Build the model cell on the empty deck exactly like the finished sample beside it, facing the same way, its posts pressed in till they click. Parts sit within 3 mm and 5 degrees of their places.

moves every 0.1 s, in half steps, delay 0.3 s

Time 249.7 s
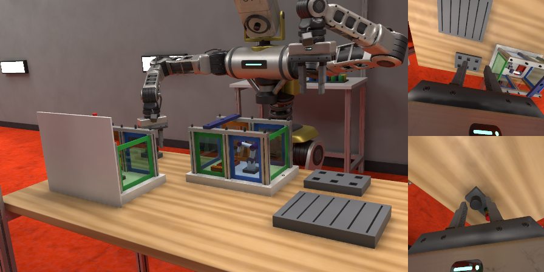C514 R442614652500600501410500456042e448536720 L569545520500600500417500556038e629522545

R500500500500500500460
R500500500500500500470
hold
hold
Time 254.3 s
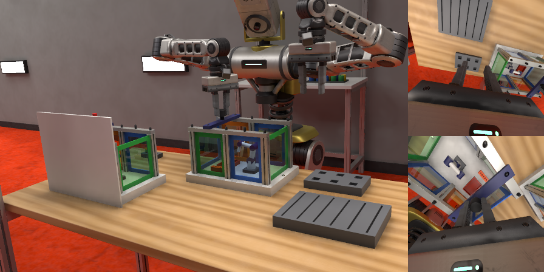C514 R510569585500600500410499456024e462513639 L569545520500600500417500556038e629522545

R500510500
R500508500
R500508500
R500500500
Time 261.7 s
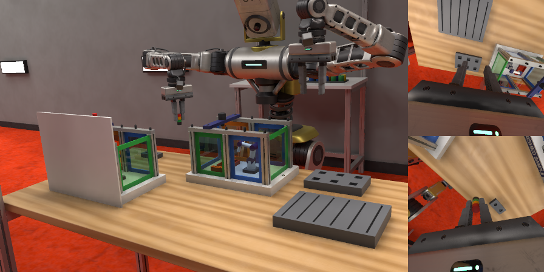C514 R476577632499600500410499456016e441523695 L569545520500600500417500556038e629522545

R587446447e528448398
R582452449
R574464455
R556486464
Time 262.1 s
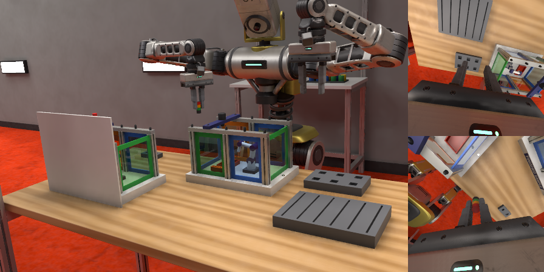C514 R495565620499600501410500456016e445513671 L569545520500600500417500556038e629522545

R538508475
R520526485
R506534496
R500524500
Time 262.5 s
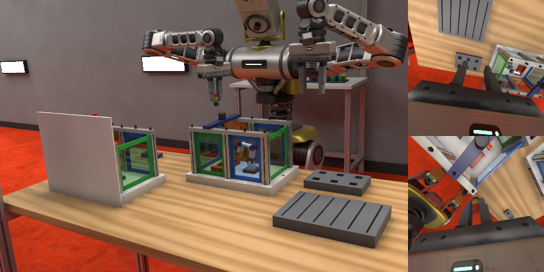C514 R508561612499600501410500456016e452508657 L569545520500600500417500556038e629522545

R499508502
hold
R500500500
hold
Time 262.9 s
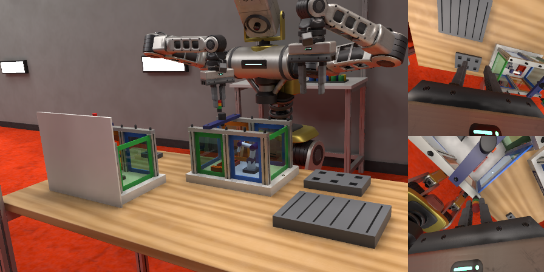C514 R509566612500600500410500456016e452510655 L569545520500600500417500556038e629522545

R500504500
R500508500
R500510500
R500510500
R500510500
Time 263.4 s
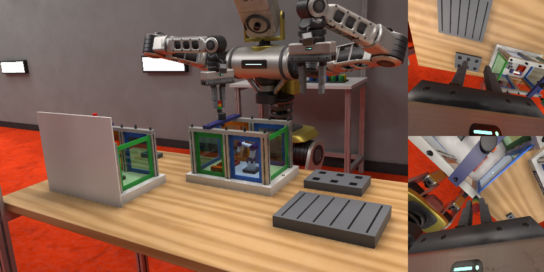C514 R509567612500600500410500456016e452511655 L569545520500600500417500556038e629522545

R500510500
R500510500
R500512500
R500510500
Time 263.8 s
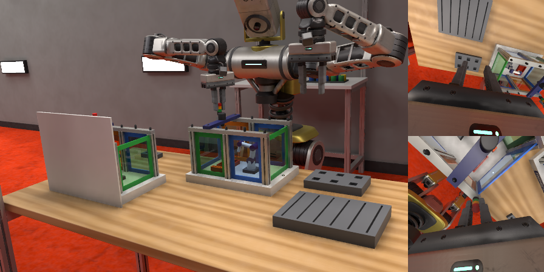C514 R509569612500600500410500456016e451512655 L569545520500600500417500556038e629522545

R500500500
hold
hold
hold
hold
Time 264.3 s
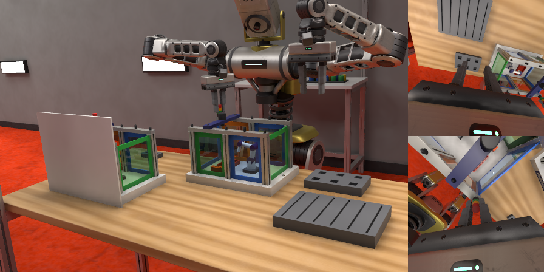C514 R509570612500600500410500456016e451512655 L569545520500600500417500556038e629522545

hold
R500500500500500500515
R500500500500500500514
hold
R500486500
R500466500
R496450501
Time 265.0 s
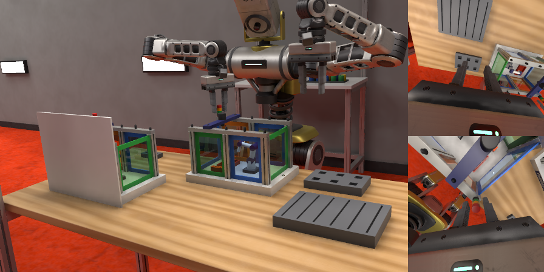C514 R509570612500600500410500456030e451512655 L569545520500600500417500556038e629522545

R490444505
R467448518
R437460536500500500530
R413472551
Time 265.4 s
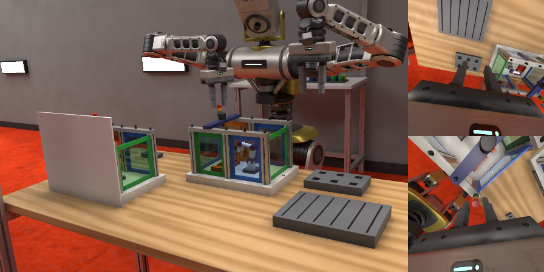C514 R509562612500600500410500456030e452508657 L569545520500600500417500556038e629522545

R401480558
R398486561
R398488561e489522610
R396488560
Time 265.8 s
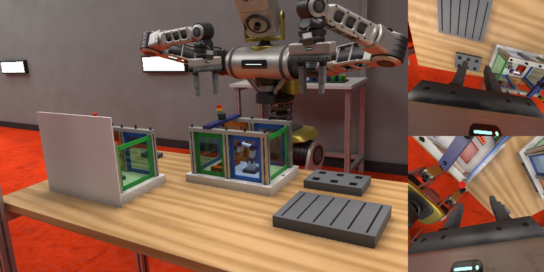C514 R493554621500600500410500456060e445510677 L569545520500600500417500556038e629522545

R396488560
R394488560
R393486562
R395486562
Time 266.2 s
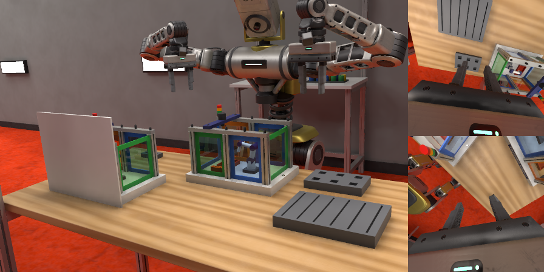C514 R470551634500600500410500456060e443516700 L569545520500600500417500556038e629521545

R396488560
R399488557
R405488553e512502527
R422490544e510494520
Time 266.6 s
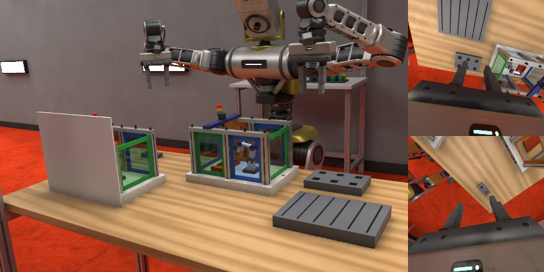C514 R447548647500600500410500456060e446522715 L569545520500600500417500556038e629521545

R443494532e506496513
R465498518e503498505
R485498506e502494501
Re501494498
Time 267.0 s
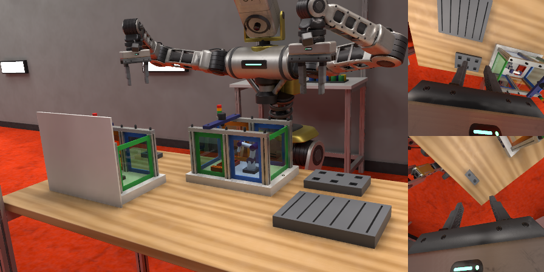C514 R429545658500600500410500456060e449522720 L569545520500600500417500556038e629521545

hold
hold
hold
hold
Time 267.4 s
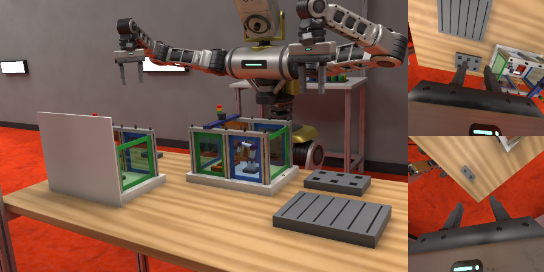C514 R426545659500600500410500456060e449521720 L569545520500600500417500556038e629522545

hold
hold
hold
hold
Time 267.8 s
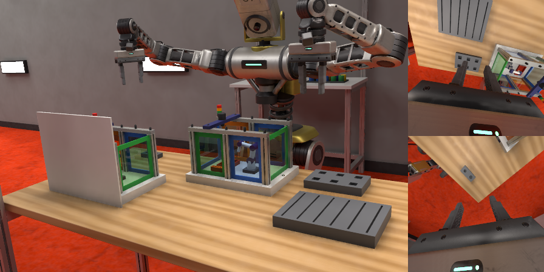C514 R426545659500600500410500456060e449521720 L569545520500600500417500556038e629522545

hold
hold
hold
hold
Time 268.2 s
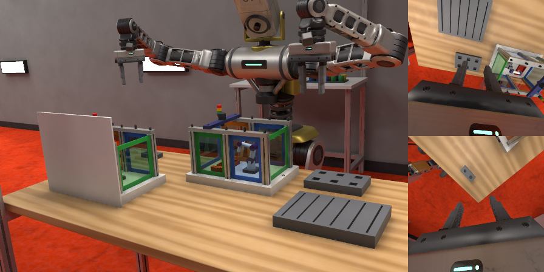C514 R426545659500600500410500456060e449521720 L569545520500600500417500556038e629522545

done
